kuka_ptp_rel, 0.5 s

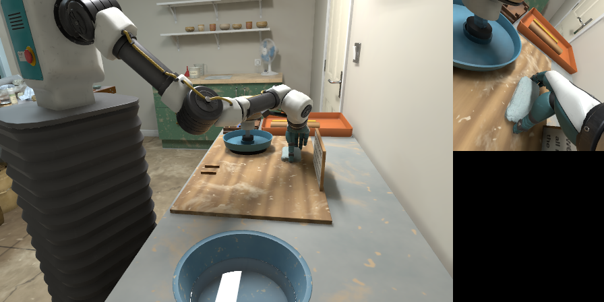R joints 16 42 73 61 -63 -38, 482 -489 25, -1 0 -100, 93 37 -1, 96, tips 15 -15 122, 21 109 123, 4 109 124, -12 109 121, -28 104 102. Torso joints 449. Base. Camera -406 -890 412, 73 58 -36, 60 -80 -5

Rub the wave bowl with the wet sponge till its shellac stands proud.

PTP_REL {A1 0.06, A2 -0.01, A3 -0.11, A4 0.04, A5 0.00, A6 -0.08}
GRIP(60.3)
SET_thumb({thumb_x 0.8, thumb_y 36.5, thumb_z 5.0})
SET_index({index_x -0.1, index_y -15.1, index_z 3.0})
SET_middle({middle_x 0.0, middle_y -8.0, middle_z 0.8})
SET_ring({ring_x 0.1, ring_y -7.7, ring_z 1.9})
SET_little({little_x 0.1, little_y -2.5, little_z 1.2})
